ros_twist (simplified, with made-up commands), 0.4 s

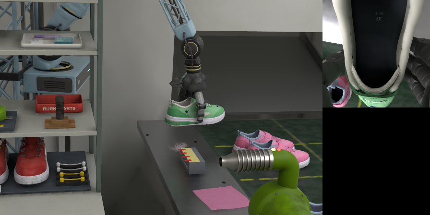R 643 -15 139, 10 4 -99, -40 92 0, 79, tips 0 -51 176, 30 47 178, 0 52 178, -30 56 178. Base. Camera 610 -2107 802, -5 95 -30, 100 6 4

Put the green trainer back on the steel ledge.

twist: {linear: {x: 0.000, y: -0.001, z: 0.039}, angular: {x: 0.00, y: 0.00, z: 0.00}}
gripper: {position: 0.064}
thumb: {thumb_x: 0.000, thumb_y: 0.000, thumb_z: 0.000}
index: {index_x: 0.000, index_y: 0.000, index_z: 0.000}
middle: {middle_x: 0.000, middle_y: 0.000, middle_z: 0.000}
ring: {ring_x: 0.000, ring_y: 0.000, ring_z: 0.000}
cmd_vel: {linear: {x: 0.000, y: 0.000}, angular: {z: 0.000}}
